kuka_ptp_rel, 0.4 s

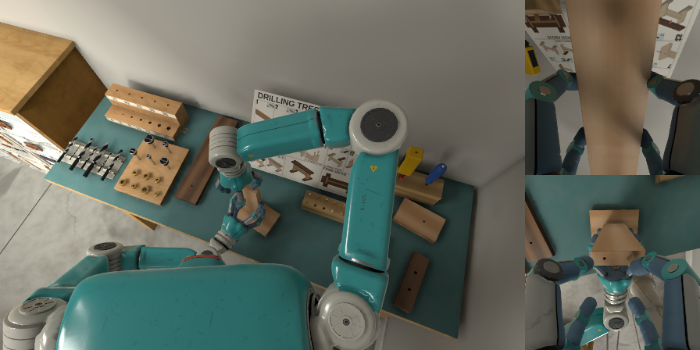R joints 106 42 -87 114 -74 76 84, 356 -74 284, 2 -2 -100, -99 -11 -2, 56, tips 0 -35 123, 32 0 120, 0 35 123, -35 0 123. L joints 33 17 -85 104 -58 -56 47, 368 -92 139, 79 -62 0, 44 56 -70, 79, tips 0 47 123, 45 0 122, 0 -45 122, -48 0 123. Torso joints 569. Base. Camera 28 -166 1025, 44 4 -90, -4 -100 -7

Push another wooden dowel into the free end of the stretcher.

R: PTP_REL {A1 -0.33, A2 -0.14, A3 -0.29, A4 0.12, A5 -0.50, A6 -0.32, A7 0.18}
R: GRIP(56.4)
R: SET_index({index_x 6.1, index_y 0.0, index_z 3.0})
L: GRIP(64.0)
